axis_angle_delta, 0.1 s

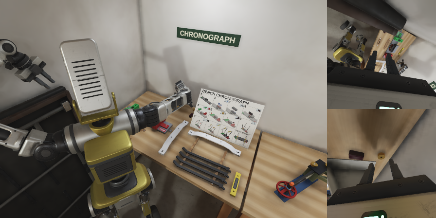R 369 -704 70, -24 -44 -87, 87 -48 1, 42. L 330 181 503, 15 -38 -91, 64 -66 38, 26. Base. Camera -547 -17 886, 72 -34 -61, -43 -90 -1

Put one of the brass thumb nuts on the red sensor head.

right position: 0.1 0.0 0.0; rotation: -0.40 -0.04 0.92 0.1
left position: 0.0 0.0 0.0
base: 0.0 0.0 0.0
